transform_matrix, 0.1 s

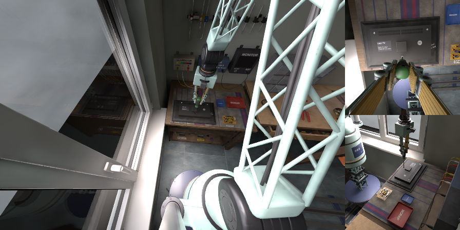R 603 80 243, 0 0 -100, -20 -98 0, 31. Camera 50 217 882, 54 5 -84, 9 -100 0
matrix: 0.979 -0.203 -0.003 0.603 -0.203 -0.979 -0.002 0.080 -0.003 0.003 -1.000 0.243; gripper: 0.031

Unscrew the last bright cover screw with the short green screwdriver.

matrix: 0.987 0.161 0.006 0.603 0.161 -0.987 -0.001 0.081 0.006 0.002 -1.000 0.241; gripper: 0.000
